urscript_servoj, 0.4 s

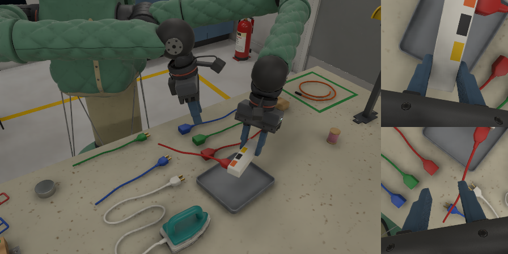R joints 106 -10 -89 80 -75 77 0, 623 445 987, 1 25 -97, 100 0 1, 38. L joints -8 104 6 111 105 -69 -11, 649 591 894, 20 -13 -97, -54 -84 0, 33. Torso joints 478. Camera 1285 432 1462, -79 -1 -62, -1 100 0
servoj([1.8495, -0.1712, -1.5463, 1.3924, -1.3125, 1.3364, 0.0039]) # right
rq_move(167) # right
servoj([-0.1347, 1.8226, 0.0994, 1.9431, 1.8312, -1.1987, -0.1929]) # left
rq_move(178) # left
set_torso([0.478])

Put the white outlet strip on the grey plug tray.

servoj([1.8499, -0.1740, -1.5465, 1.3906, -1.3121, 1.3373, 0.0040]) # right
servoj([-0.3783, 1.8915, 0.1989, 1.8495, 1.9178, -1.0720, -0.4720]) # left
rq_move(200) # left
